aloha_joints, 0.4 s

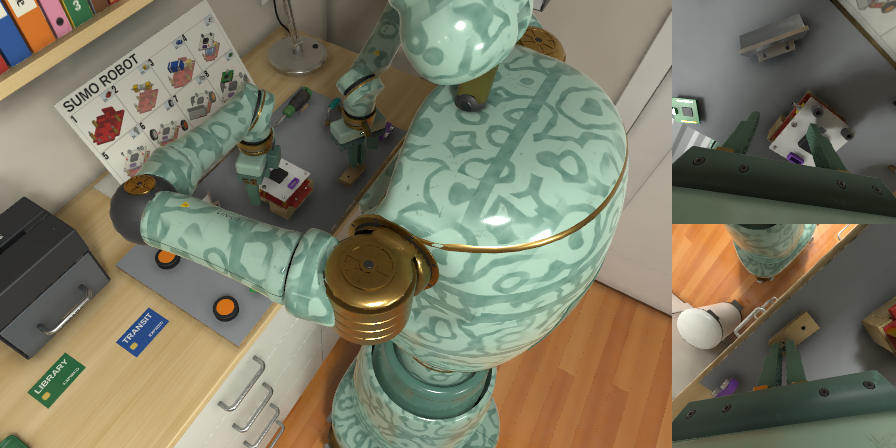R joints 107 43 -128 131 -127 73 -82, 342 -189 48, -1 0 -100, 47 88 0, 8. L joints 96 15 -101 98 -125 96 79, 449 20 94, 3 2 -100, 40 -92 -1, 66. Torso joints 302. Base. Camera -42 491 897, 31 -49 -82, -84 -55 1
[1.675, 0.255, -1.765, 1.708, -2.185, 1.667, 1.379, 0.60, 1.872, 0.754, -2.235, 2.290, -2.222, 1.272, -1.438, 0.07, 0.302, 0.000, 0.000, 0.000]

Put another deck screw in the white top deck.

[1.736, 0.363, -1.849, 1.968, -2.386, 1.783, 1.748, 0.60, 1.940, 0.674, -2.207, 2.236, -2.092, 1.267, -1.703, 0.00, 0.303, 0.000, 0.000, 0.001]
